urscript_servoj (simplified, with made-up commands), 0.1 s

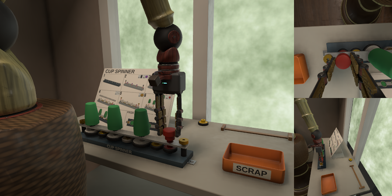R joints 50 13 35 110 1 21 -38, 318 -338 99, 1 0 -100, 22 97 0, 42. Torso joints 259. Camera -302 -488 338, 92 33 -21, 33 -94 -4
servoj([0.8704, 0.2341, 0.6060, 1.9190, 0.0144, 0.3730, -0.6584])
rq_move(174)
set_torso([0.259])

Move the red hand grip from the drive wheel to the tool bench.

servoj([0.8711, 0.2312, 0.6044, 1.9204, 0.0130, 0.3761, -0.6576])
rq_move(194)
